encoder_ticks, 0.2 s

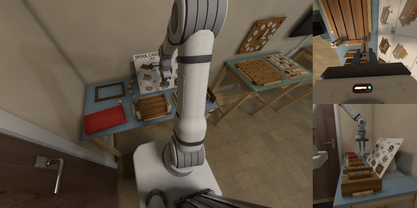R joints 8 24 114 -1 43 -97, 529 -66 169, -1 -1 -100, 100 0 -1, 24. Torso joints 538. Base. Camera -7 132 738, 54 -15 -83, -26 -97 0
2138,2318,3340,2042,2538,941,24,538,0,0,2048

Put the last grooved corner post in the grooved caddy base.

2138,2321,3340,2042,2535,941,0,538,0,0,2048
